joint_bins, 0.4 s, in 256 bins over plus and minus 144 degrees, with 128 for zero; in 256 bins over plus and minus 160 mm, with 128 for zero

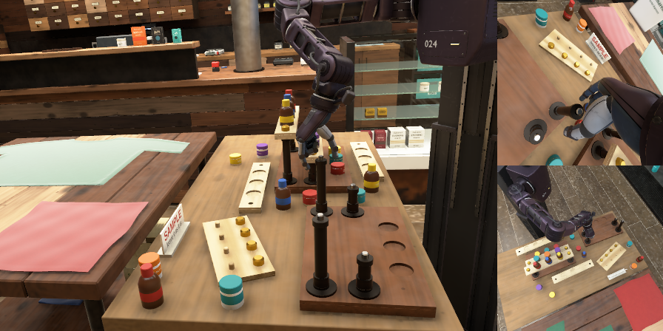R joints 92 25 -119 105 66 -70 117, 464 -57 159, -28 14 -95, 83 -45 -32, 37, tips 12 6 105, 12 73 106, 5 36 62, -8 34 53, -18 33 48. Torso joints 774. Base. Camera 1057 611 477, -48 -81 -34, -84 54 -7

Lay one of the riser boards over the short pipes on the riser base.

136 129 127 132 134 129 123 172 128 126 128 128 130 128 128 128 128 128 128 130 128 128 128 128 128 128 128
